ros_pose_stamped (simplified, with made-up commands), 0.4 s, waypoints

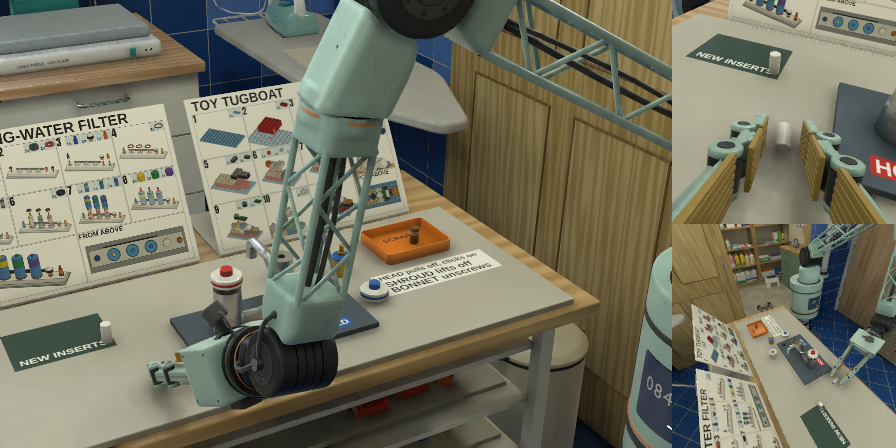R 778 -373 41, 16 -85 -50, -98 -18 0, 36. Camera 1171 809 886, -44 -78 -44, -87 49 1
pose: {position: {x: 0.7783, y: -0.3733, z: 0.0406}, orientation: {x: 0.665, y: -0.554, z: 0.385, w: 0.320}}
gripper: {position: 0.0364}

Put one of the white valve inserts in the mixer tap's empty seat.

pose: {position: {x: 0.7773, y: -0.3731, z: 0.0405}, orientation: {x: 0.665, y: -0.554, z: 0.385, w: 0.320}}
gripper: {position: 0.0004}
